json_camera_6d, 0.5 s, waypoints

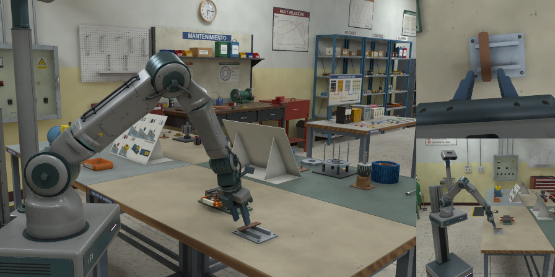R 109 264 1359, 28 87 41, 66 14 -74, 40. Base. Camera 1412, 1 -98 -17
{"arm": {"position": [0.109, 0.264, 1.359], "rotation": [0.695, -0.477, 0.538, 0.664, 0.136, -0.736], "gripper": 0.040}, "base": [0.000, 0.000, 0.000]}

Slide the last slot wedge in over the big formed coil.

{"arm": {"position": [0.109, 0.286, 1.360], "rotation": [0.695, -0.477, 0.539, 0.664, 0.136, -0.735], "gripper": 0.040}, "base": [0.000, 0.000, 0.000]}
